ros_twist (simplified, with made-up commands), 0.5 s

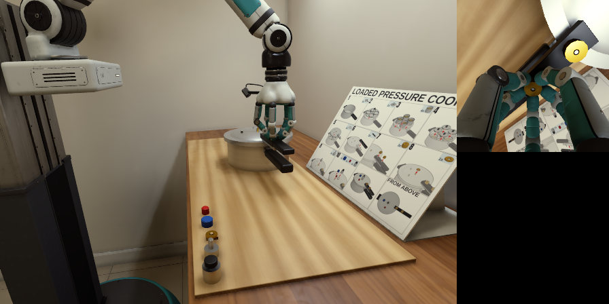R 628 -138 150, 0 0 -100, 98 -20 0, 20, tips 0 -18 146, 17 -6 146, 11 14 146, -10 14 146, -17 -6 146. Base. Camera 374 -828 328, 16 94 -30, 98 -18 -4

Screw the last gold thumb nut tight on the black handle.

twist: {linear: {x: 0.000, y: 0.000, z: 0.000}, angular: {x: -0.01, y: 0.00, z: -1.99}}
gripper: {position: 0.005}
thumb: {thumb_x: 0.000, thumb_y: 0.000, thumb_z: 0.000}
index: {index_x: 0.000, index_y: 0.000, index_z: 0.000}
middle: {middle_x: 0.000, middle_y: 0.000, middle_z: 0.000}
ring: {ring_x: 0.000, ring_y: 0.000, ring_z: 0.000}
little: {little_x: 0.000, little_y: 0.000, little_z: 0.000}
cmd_vel: {linear: {x: 0.000, y: 0.000}, angular: {z: 0.000}}
